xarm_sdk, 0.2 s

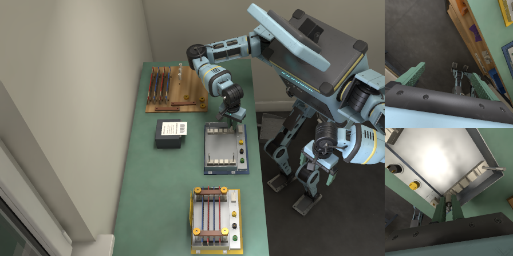R 412 -141 57, 0 -1 -100, 31 -95 0, 14. L 429 317 202, -1 -1 -100, 0 -100 1, 110. Base. Camera 1243 714 1445, -38 -53 -76, -76 64 -7
right.set_servo_cartesian([411.6, -141.1, 57.3, 179.7, 0.1, 18.2])
right.set_gripper_position(106)
left.set_servo_cartesian([429.3, 316.7, 201.6, 179.7, 0.4, 0.1])
left.set_gripper_position(850)
base.move(0.0, 0.0, 0.0)

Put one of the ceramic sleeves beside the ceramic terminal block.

right.set_servo_cartesian([411.6, -141.1, 55.3, 179.7, 0.2, 18.2])
right.set_gripper_position(190)
left.set_servo_cartesian([429.5, 316.7, 201.5, 179.7, 0.4, 0.1])
base.move(0.0, 0.1, 0.0)
